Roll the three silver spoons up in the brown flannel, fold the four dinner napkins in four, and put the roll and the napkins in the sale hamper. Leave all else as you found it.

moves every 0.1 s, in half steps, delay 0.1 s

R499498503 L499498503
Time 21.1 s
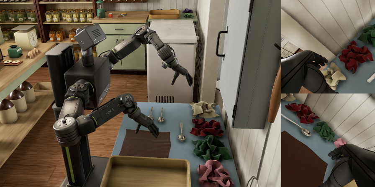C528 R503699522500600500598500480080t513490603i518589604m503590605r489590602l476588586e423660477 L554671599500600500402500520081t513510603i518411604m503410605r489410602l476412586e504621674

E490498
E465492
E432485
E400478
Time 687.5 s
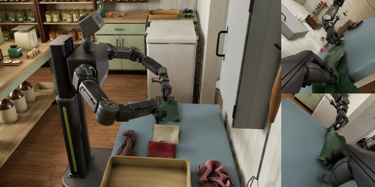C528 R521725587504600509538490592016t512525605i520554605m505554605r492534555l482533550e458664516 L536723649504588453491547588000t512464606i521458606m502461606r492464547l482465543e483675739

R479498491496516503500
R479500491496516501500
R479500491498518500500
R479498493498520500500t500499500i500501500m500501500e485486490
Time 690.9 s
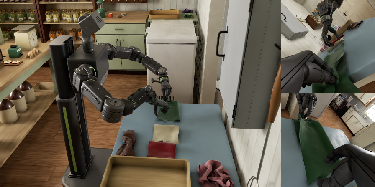C528 R525718596502600501590498543038t512514605i520564605m505565605r492534555l482533550e465664520 L536723649504588453491547588000t512464606i521458606m502461606r492464547l482465543e483675739

R528508527498526502500t500498500i500502500
R528512527498524502500t500498500i500502500m500501500
R527516525498524502500m500501500
R527518525500524500500t500498500m500502500
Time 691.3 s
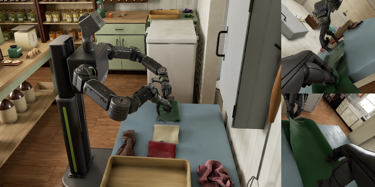C528 R530719600500600500595500530042t512512605i520567605m506567605r492534555l482533550e471665526 L536723649504588453491547588000t512464606i521458606m502461606r492464547l482465543e483675739

R525520521500522500500i500501500
R521520519500520500500i500501500
R516518514500516500500
R512514513500512500500
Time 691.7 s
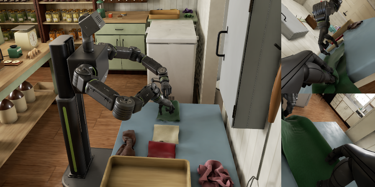C528 R534722604500600500598500519045t512511605i520568605m506568605r492534555l482533550e476668531 L536723649504588453491547588000t512464606i521458606m502461606r492464547l482465543e483675739

R507508507
hold
hold
hold
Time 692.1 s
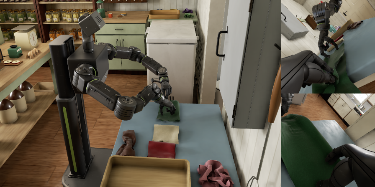C528 R535724605499600500599500515045t512511605i520568605m506568605r492534555l482533550e478669534 L536723649504588453491547588000t512464606i521458606m502461606r492464547l482465543e483675739

hold
R498502500
R498504500
R498508500
R498510500
R498512498
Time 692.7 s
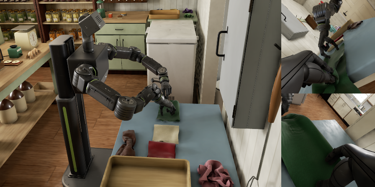C528 R535725605500600500599500515045t512511605i520568605m506568605r492534555l482533550e478670534 L536723649504588453491547588000t512464606i521458606m502461606r492464547l482465543e483675739

R498512498
R498512498
R498512498
R498510500
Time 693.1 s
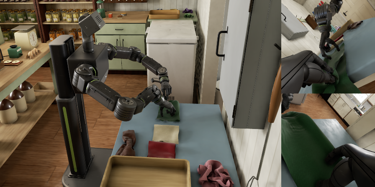C528 R535726605500600500599500515045t512510605i520568605m506568605r492534555l482533550e477671534 L536723649504588453491547588000t512464606i521458606m502461606r492464547l482465543e483675739

R498498500t501499500
hold
hold
Rm500501500
